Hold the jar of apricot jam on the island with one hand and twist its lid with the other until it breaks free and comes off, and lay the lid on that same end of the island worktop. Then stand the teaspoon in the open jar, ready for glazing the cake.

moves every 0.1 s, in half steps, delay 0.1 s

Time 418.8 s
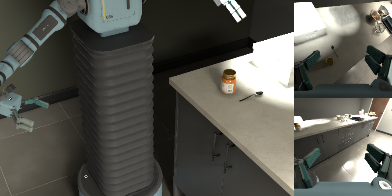C534 R399737570594529480480497402120e368709637 L595699696561573470494466406120e564655773

hold
L502502499
L505506493499504498500
L513516482499508494500
L522528473498514487500
L527540466498518483500
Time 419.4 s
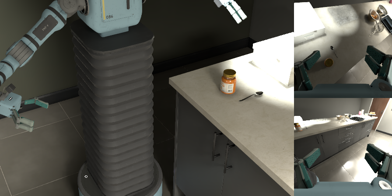C534 R399737570594529480480497402120e368709636 L597701694562571468490466406120e566658772

L528552459496522479500
L529564456496526475500
L524574459497528472500e515588499
L514584466495528469500e506596504
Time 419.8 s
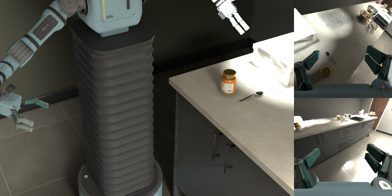C534 R399737570593529480480497402120e368709637 L603713685566561456469468410120e570675770

L503590480495526469500
L494596496495522469500
L483602515494518471500
L473604534493512474500
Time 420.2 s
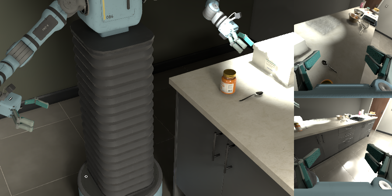C534 R399737570594529480480497402120e368709636 L604732682569545443448475418120e565698775

L461602551494508476500
L449598567499506480500
L437596575503504483500
L431586576508504485500
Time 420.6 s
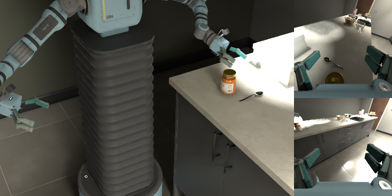C534 R400737570594529480480497402120e368709636 L597750691571533438440481422120e553713784

L431572571511504486500
L434560563512506489500
L440552553512506494500
L453538540512504496500
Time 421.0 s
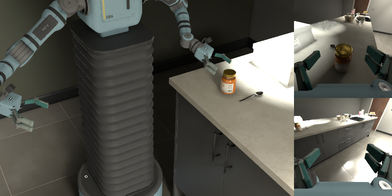C534 R399737570594529480480497402120e368709636 L581767708572529437436495423120e527722797

L469526527510502497500
L485512514
L496504505
hold
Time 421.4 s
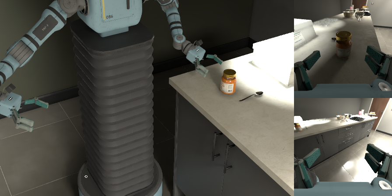C534 R399737570594529480480497402120e368709636 L575772713572531438435500424120e522723799

hold
hold
hold
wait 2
L512504494495500494500
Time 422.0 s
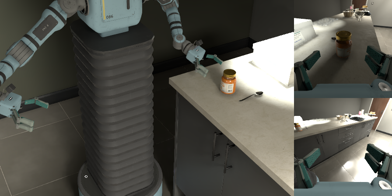C534 R399737570594529480480497402120e368709636 L575772713572531438435500424120e522723799

L526510485492500488493
L536522475489500488500
R504500498502502499500 L539530466489500488488
R524502490514510488500 L535534464492500493500
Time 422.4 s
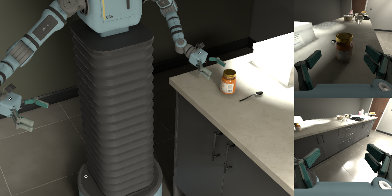C534 R399737570594529480480497402120e368709636 L580774710574523437435500424113e520729794

R548504480530520476496 L531534464496500497493
R569506476547528460500 L530528467499502498500
R578504478559532449494 L532520470500502500495
R579502484565532442500 L528514476
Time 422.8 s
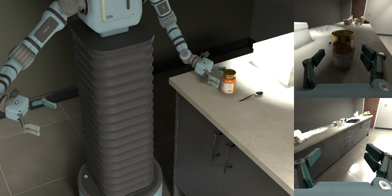C534 R410738566594516471468527409114e370718641 L587781701574516435434500425098e520740782

R575500488567530438500 L520510483502500504460
R568498492568526436500 L512506492501500502460
R559498492567524434497 L504502498501500502460
R553498493567522434500 L500500500500500500460
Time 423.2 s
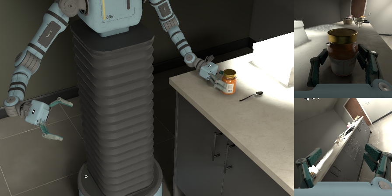C534 R426737563589494456476577441112e373729649 L591782698574517435434500425070e522741779

R547500496565520435500 L500500500500500500490
R544500498567518434500 L500500500500500500490
R541500497566516432496 L500500500501500502490
R538500496565514430500
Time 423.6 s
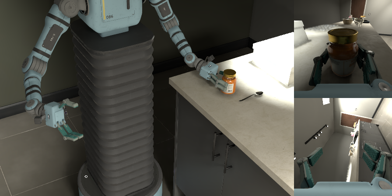C534 R435737562576481438513598487109e378737656 L591782698574517435434500425070e522741779

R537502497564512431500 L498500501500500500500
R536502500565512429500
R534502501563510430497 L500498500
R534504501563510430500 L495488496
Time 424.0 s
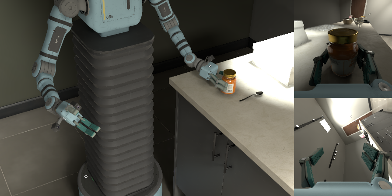C534 R443738562560480422559577525105e386744662 L591782698574517435434500425070e521741779

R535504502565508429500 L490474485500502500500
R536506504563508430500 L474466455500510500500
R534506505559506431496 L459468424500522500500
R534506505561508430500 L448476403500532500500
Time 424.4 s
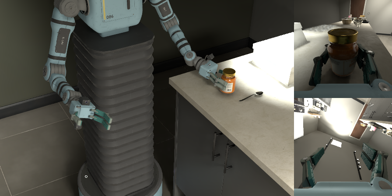C534 R451738562546491412587521544102e397749666 L588778692571518432431500427072e521742778

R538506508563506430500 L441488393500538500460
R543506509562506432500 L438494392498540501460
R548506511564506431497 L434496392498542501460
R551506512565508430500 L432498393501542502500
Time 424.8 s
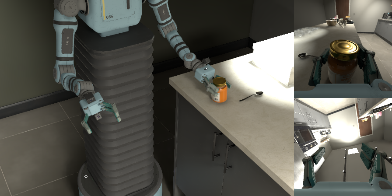C534 R459740564541509409584458534098e408750666 L576775670553517417415500447072e518748767

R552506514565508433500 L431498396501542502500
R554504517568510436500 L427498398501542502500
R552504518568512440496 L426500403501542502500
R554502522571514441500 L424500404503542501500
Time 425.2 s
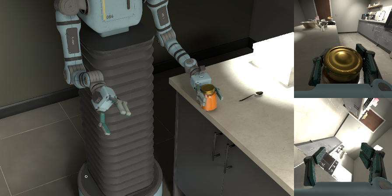C534 R470741567544532416554416496095e420748662 L562774648528516405404500472072e516752751

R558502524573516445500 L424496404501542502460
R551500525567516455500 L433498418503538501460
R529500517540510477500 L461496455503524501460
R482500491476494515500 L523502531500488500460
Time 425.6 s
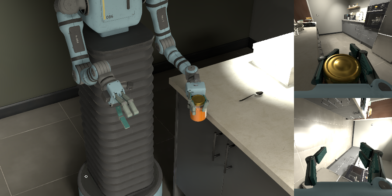C534 R481741572549552430518415450093e429743656 L548774630503516401400500497043e516753737

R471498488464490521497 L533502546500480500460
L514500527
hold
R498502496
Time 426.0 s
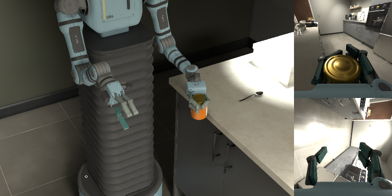C534 R478741571548546425527411463090e425745659 L551774635510516402401500490039e515753742

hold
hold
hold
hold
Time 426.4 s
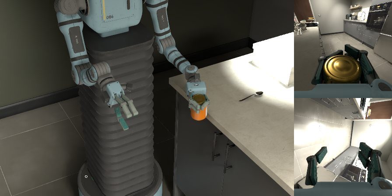C534 R478741570548546425527411463090e425745659 L552775634510516402401500489038e515753742

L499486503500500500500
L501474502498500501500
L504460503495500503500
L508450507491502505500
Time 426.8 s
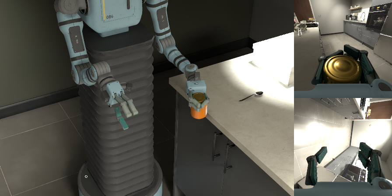C534 R478741570548546425527411463090e425745659 L552771635510515402401499489037e516753743

L526456520488502504500
L547470534488502504500
L560484543488500504500
L563494544490498503500
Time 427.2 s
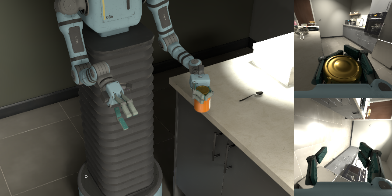C534 R478741570548546425527411463090e425745659 L558763640508507401400495491037e525750749

L563502544490498503500
L559508541490498503500
L554514535492496502500
L543520527496494500500
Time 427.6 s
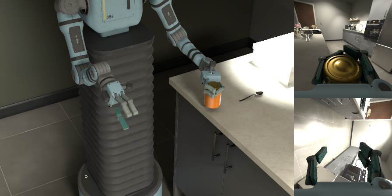C534 R478741570548546425527411463090e425745659 L571764649508500400401492492036e533747753

L527522518
L514518511
L505510504
hold
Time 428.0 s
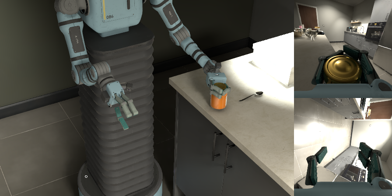C534 R478741570548546425527411463090e425745659 L576768652510498401401492490036e534746751

hold
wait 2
L500498500
L502502499502500504500
L504504500502500508500
